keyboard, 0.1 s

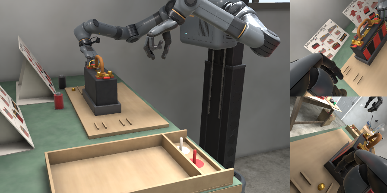R -262 405 1570, -6 99 -8, 54 -3 -84, 50, tips 17 9 124, 26 76 125, 6 74 125, -13 40 67. L 50 231 1158, 1 100 0, 100 -1 3, 22, tips 17 -27 124, 25 -66 125, 6 -66 125, -13 -41 66. Base. Camera 519, 0 32 95, 100 -1 0

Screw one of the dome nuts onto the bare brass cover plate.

R> d1 f17 s2 i1 l1 x15 thumb 0 3 0 index 0 3 0 middle 0 -2 0
